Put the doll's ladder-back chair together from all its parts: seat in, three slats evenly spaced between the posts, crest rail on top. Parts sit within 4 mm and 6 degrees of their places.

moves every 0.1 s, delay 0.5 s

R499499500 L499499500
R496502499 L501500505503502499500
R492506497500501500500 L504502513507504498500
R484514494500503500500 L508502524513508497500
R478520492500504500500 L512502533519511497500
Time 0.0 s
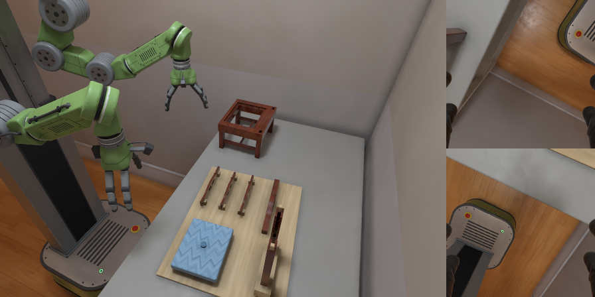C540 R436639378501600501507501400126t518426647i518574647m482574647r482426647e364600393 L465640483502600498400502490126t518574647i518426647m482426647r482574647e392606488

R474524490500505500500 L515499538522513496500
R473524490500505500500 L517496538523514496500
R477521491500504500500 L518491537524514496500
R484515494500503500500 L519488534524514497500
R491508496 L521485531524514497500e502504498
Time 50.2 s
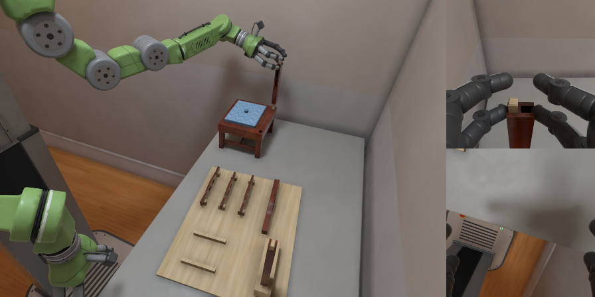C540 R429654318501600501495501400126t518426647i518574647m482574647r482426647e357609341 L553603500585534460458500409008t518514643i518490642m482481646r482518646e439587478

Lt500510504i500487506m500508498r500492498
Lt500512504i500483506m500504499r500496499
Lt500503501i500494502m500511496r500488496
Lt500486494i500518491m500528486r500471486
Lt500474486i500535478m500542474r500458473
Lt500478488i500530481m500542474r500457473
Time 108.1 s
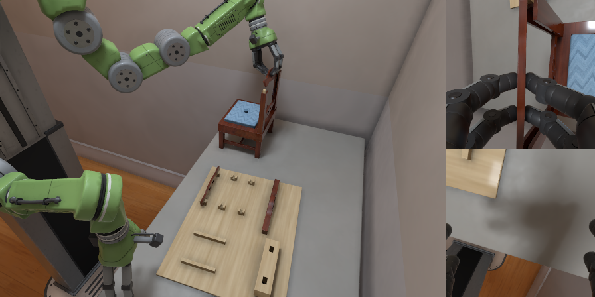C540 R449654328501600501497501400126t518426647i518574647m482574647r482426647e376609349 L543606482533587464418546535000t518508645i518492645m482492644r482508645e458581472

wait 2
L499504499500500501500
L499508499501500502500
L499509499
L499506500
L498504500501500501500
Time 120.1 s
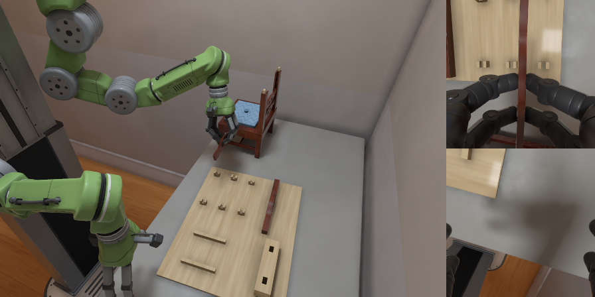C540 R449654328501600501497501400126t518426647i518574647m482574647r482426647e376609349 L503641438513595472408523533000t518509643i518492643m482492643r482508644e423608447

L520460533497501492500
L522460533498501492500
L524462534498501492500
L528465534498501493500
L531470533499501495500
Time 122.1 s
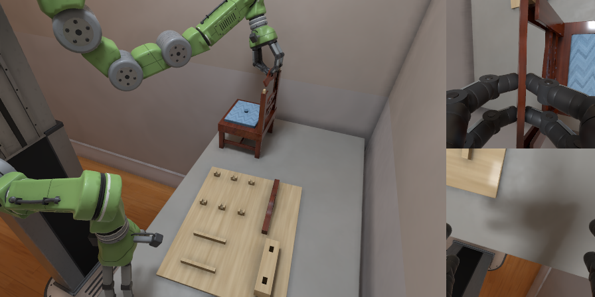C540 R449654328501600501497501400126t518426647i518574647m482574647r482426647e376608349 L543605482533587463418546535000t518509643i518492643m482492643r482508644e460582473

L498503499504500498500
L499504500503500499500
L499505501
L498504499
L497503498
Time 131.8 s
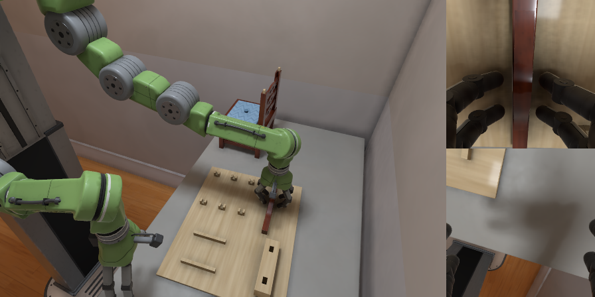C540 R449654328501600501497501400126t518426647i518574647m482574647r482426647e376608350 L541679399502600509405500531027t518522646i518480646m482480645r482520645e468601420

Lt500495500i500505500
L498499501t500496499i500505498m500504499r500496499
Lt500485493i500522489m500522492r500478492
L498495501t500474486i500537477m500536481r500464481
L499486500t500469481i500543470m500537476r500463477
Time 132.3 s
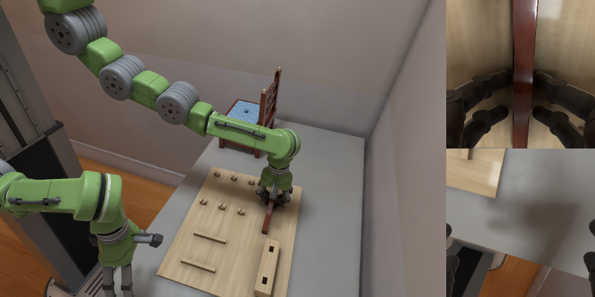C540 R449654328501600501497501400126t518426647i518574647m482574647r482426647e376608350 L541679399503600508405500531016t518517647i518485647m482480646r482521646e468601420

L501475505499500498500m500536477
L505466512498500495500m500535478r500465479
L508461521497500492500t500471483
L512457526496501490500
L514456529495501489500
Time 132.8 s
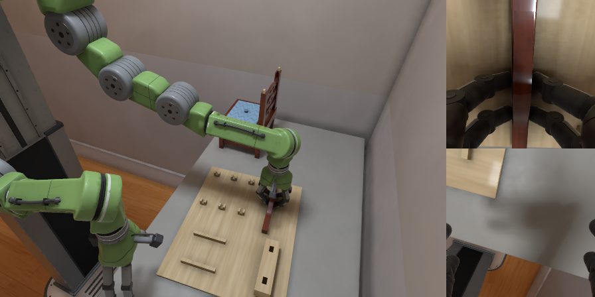C540 R449654328501600501497501400126t518426647i518574647m482574647r482426647e376608350 L541677399503600508405500531011t518514646i518487646m482487644r482514644e468601420

L515456530495501488500
L515457530496501488500
L515457529496501489500
L514456529495501489500
L513456529495501488500
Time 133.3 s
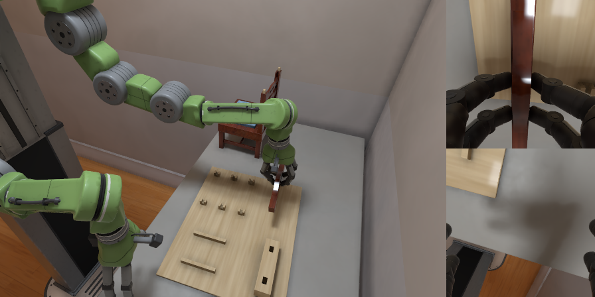C540 R449654328501600501497501400126t518426647i518574647m482574647r482426647e376608350 L547657409518598502407516532011t519514646i518487646m482487644r482514644e461604428

L512457531496501489500
L512457532496501490500
L510458533496501490500
L508459535497501491500
L504461538497501493500
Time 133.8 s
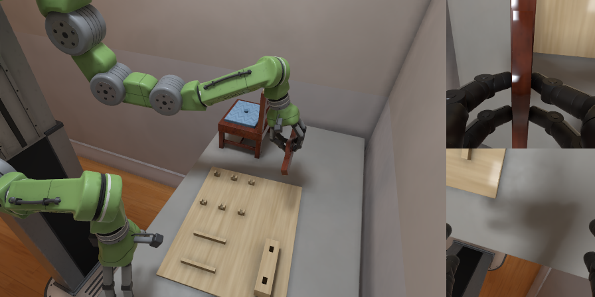C540 R449654328501600501497501400126t518426647i518574647m482574647r482426647e376608350 L555635424538592493413538531011t519514646i518487646m482487644r482514644e459603437

L501463540498501495500
L496467543499501497500
L490471545501501500500
L484477547502501504500
L480483546504501507500
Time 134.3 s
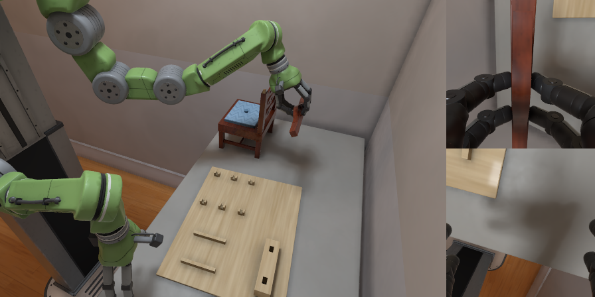C540 R449654328501600501497501400126t518426647i518574647m482574647r482426647e376608350 L561614442552584487421554530011t519514646i518487646m482487644r482514644e460598447

L477488545504501508500
L477490542504501508500
L479494537504501508500
L483500529504501507500
L489505519
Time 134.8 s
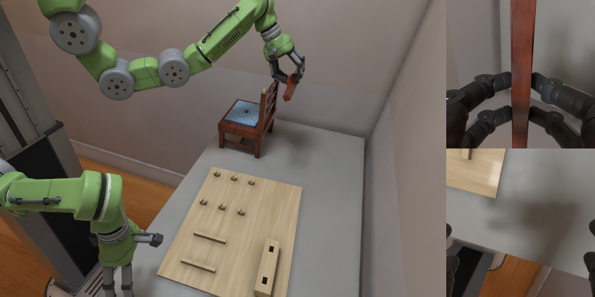C540 R449654328501600501497501400126t518426647i518574647m482574647r482426647e376608350 L555601466550586487420551532011t519514646i518487646m482487644r482514644e461589458

L494508508501500502500
L497508501
hold
hold
hold
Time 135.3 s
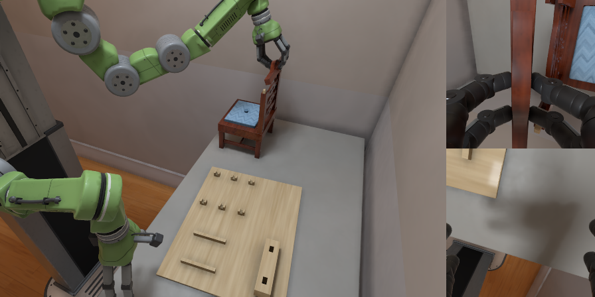C540 R449654328501600501497501400126t518426647i518574647m482574647r482426647e376608350 L546600483540591491416540537011t519514646i518487646m482487644r482514644e460583465

L498499500501500501500
L499500500503500507500
L501500499506500513500
L501500498507500515500
L500500497507500515500
L499499498506500513500
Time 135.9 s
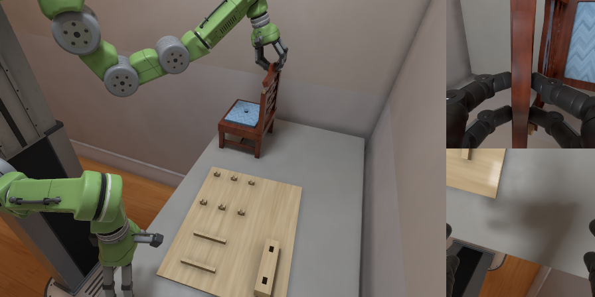C540 R449654328501600501497501400126t518426647i518574647m482574647r482426647e376608350 L546602483539592492415539536011t519514646i518487646m482487644r482514644e459584465

L499499499506500511500
L499500500505500509500
L499500499503500507500
L499502499
L498504499501500501500
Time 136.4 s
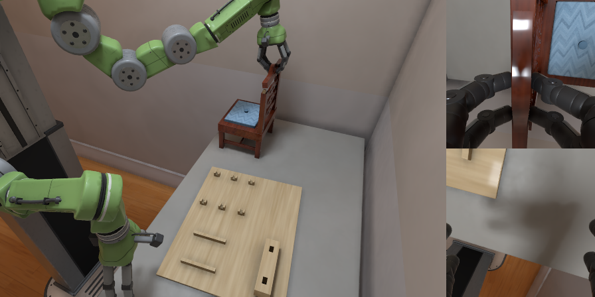C540 R449654328501600501497501400126t518426647i518574647m482574647r482426647e376608350 L546603483516599501409515539011t519514646i518487646m482487644r482514644e468571463

L498505499
L498504499
L498504499
L498505500
L498505500
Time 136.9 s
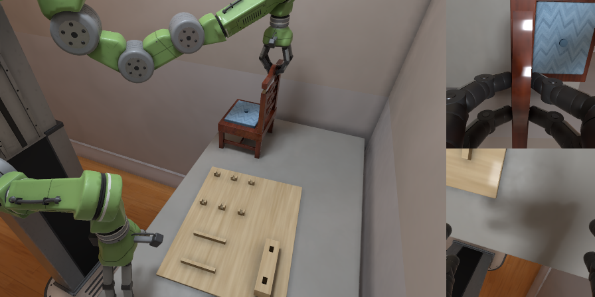C540 R449654328501600501497501400126t518426647i518574647m482574647r482426647e376608350 L546604484504600506408501540011t519514646i518487646m482487644r482514644e472567462

L498505499
L498503499
hold
hold
Lt500482491i500529485m500523489r500478490
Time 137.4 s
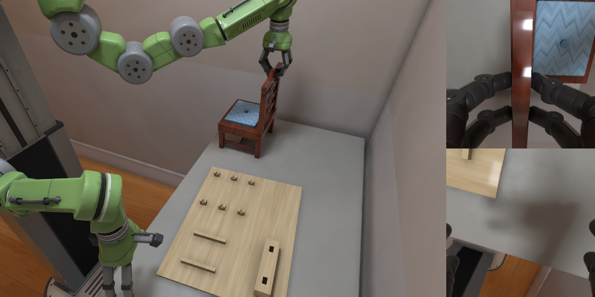C540 R449654328501600501497501400126t518426647i518574647m482574647r482426647e376608350 L546608484504600507408501540011t519514646i518487646m482487644r482514644e472570461

L499500500t500497499i500506499m500504499r500496499
Lt500501500i500499500m500499500r500501500
Lt500501500i500499500m500499500r500501500
Lt500501500i500499500m500499500r500501500
Lt500502500i500498500m500498500r500502500
L498499499t500507500i500492500m500493501r500507501
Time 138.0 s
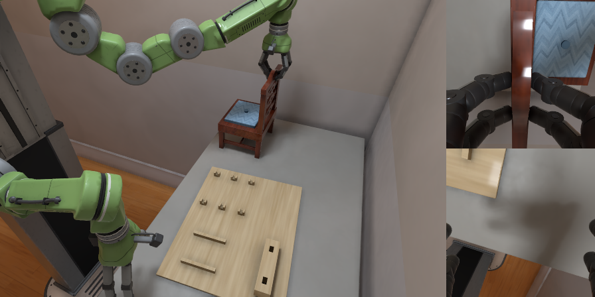C540 R449654328501600501497501400126t518426647i518574647m482574647r482426647e376608350 L546609484504600507408501540012t518515646i518486646m482486645r482515644e472570461

Lt500507500i500491499m500492501r500508501
Li500494499m500495501r500506501
Li500498500r500502501
L498496499m500499501
L499488500
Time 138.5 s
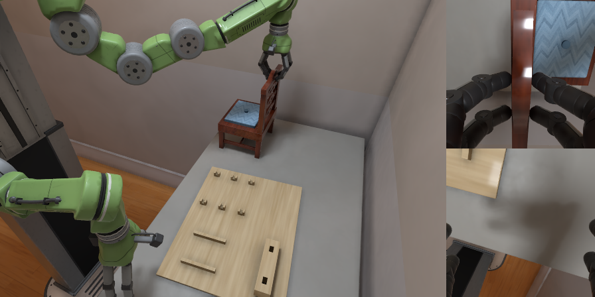C540 R449654328501600501497501400126t518426647i518574647m482574647r482426647e376608350 L546609484504600507408501540021t518519646i518482647m482482645r482519645e472571461

L497479500499500499500t500505500i500495500m500494500r500505500
L492471499498500496500t500511500i500489500m500489500r500511500
L486472498497500492500t500515500i500484500m500484500r500516500
L479482497495500488500t500514500i500485500m500485500r500515500
L475493497493500485500
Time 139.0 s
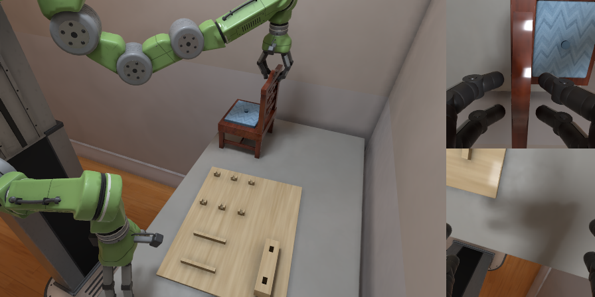C540 R449654328501600501497501400126t518426647i518574647m482574647r482426647e376608350 L546607484504600507408501540032t518524646i518476646m482476647r482524646e472569461

L473498496492500484500
L473499497492500484500
L474499497492500484500
L475499496492501484500
L476499496492501485500
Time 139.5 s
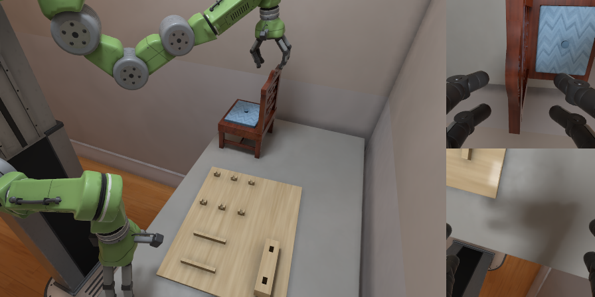C540 R449654328501600501497501400126t518426647i518574647m482574647r482426647e376608350 L539598482521598501410519539067t518542646i518459647m482459647r482541646e461572462

L479499497493500487500
L484499498495500491500
L489499498497500494500
Le506518505
hold
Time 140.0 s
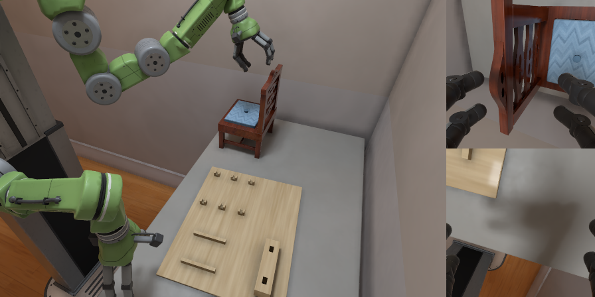C540 R449654328501600501497501400126t518426647i518574647m482574647r482426647e376608350 L528597480548587488420549535070t518543646i518457647m482457646r482543646e441588462

hold
hold
hold
hold
L497499500
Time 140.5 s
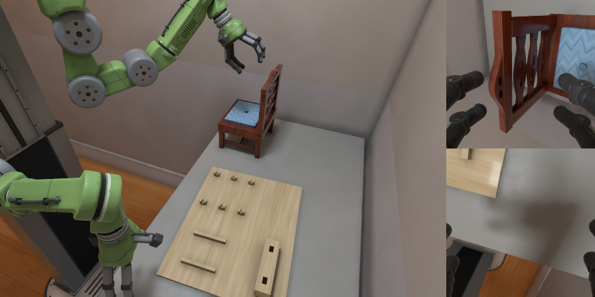C540 R449654328501600501497501400126t518426647i518574647m482574647r482426647e376608349 L524596480557581485426558532070t518543646i518457647m482457646r482543646e434593461

hold
hold
hold
hold
hold
hold
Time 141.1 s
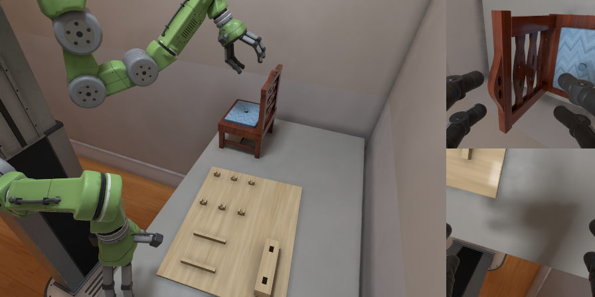C540 R449654328501600501497501400126t518426647i518574647m482574647r482426647e376608350 L523597480557581485425558532070t518543646i518457647m482457646r482543646e434593461

hold
hold
hold
hold
hold
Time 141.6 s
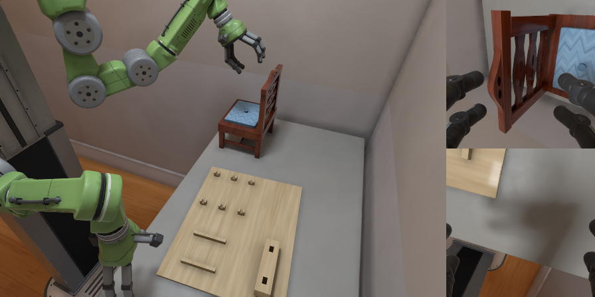C540 R449654328501600501497501400126t518426647i518574647m482574647r482426647e376608350 L523597480556581485425558532070t518543646i518457647m482457646r482543646e434593461

hold
hold
hold
hold
hold
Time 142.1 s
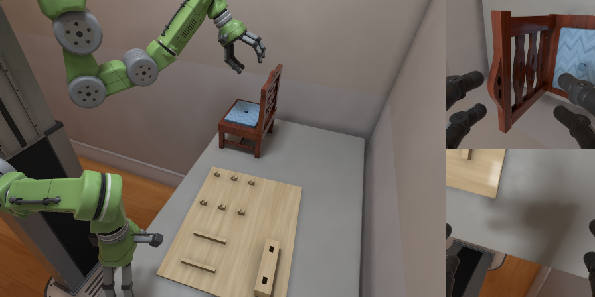C540 R449654328501600501497501400126t518426647i518574647m482574647r482426647e376608350 L523597480556581485425558532070t518543646i518457647m482457646r482543646e434593461

done
